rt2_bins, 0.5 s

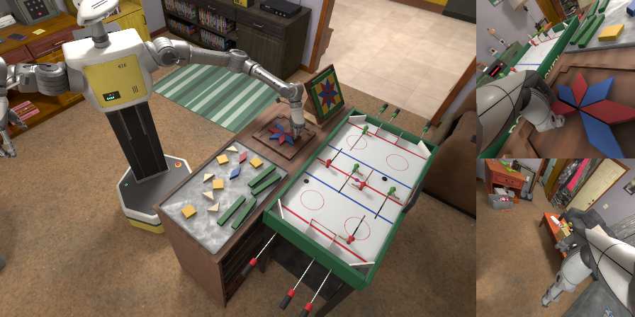R 376 -367 437, -1 0 -100, 91 -42 0, 104, tips 9 -10 133, 25 112 135, 7 113 135, -11 113 131. L 482 740 34, 1 -1 -100, -97 24 -1, 19, tips 15 -26 134, 16 -74 136, 7 -48 70, -11 -45 62. Base. Camera 1293 -21 1129, -56 30 -77, 46 89 0

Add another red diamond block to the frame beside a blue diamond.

0 128 128 128 128 128 128 0 128 128 128 128 128 128 128 128 128 128 128 128 128 128 128 128 128 128 205 129 134 129 127 122 129 128 128 128 128 128 128 128 128 128
